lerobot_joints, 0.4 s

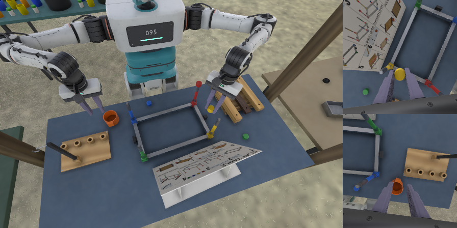R joints 109 68 -94 120 104 -99 50, 372 -300 248, 0 0 -100, 4 -100 0, 38. L joints 102 51 -90 104 99 -86 2, 476 199 239, 12 -15 -98, -79 -61 0, 29. Torso joints 387. Base. Camera 806 -91 854, -48 15 -86, 25 97 3
{"right_j1.pos": 109.5, "right_j2.pos": 68.1, "right_j3.pos": -93.6, "right_j4.pos": 119.5, "right_j5.pos": 103.6, "right_j6.pos": -99.2, "right_j7.pos": 49.8, "right_grip.pos": 30, "left_j1.pos": 101.8, "left_j2.pos": 50.7, "left_j3.pos": -90.3, "left_j4.pos": 104.5, "left_j5.pos": 99.3, "left_j6.pos": -85.7, "left_j7.pos": 2.0, "left_grip.pos": 23, "t1.pos": 387.0, "forward.pos": 0.0, "left.pos": 0.0, "turn_left.pos": 0.0}

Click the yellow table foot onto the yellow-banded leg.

{"right_j1.pos": 109.5, "right_j2.pos": 68.1, "right_j3.pos": -93.6, "right_j4.pos": 119.6, "right_j5.pos": 103.6, "right_j6.pos": -99.2, "right_j7.pos": 49.9, "right_grip.pos": 30, "left_j1.pos": 102.7, "left_j2.pos": 47.0, "left_j3.pos": -90.8, "left_j4.pos": 92.3, "left_j5.pos": 98.5, "left_j6.pos": -88.1, "left_j7.pos": 3.4, "left_grip.pos": 0, "t1.pos": 386.9, "forward.pos": -0.1, "left.pos": 0.0, "turn_left.pos": 0.0}
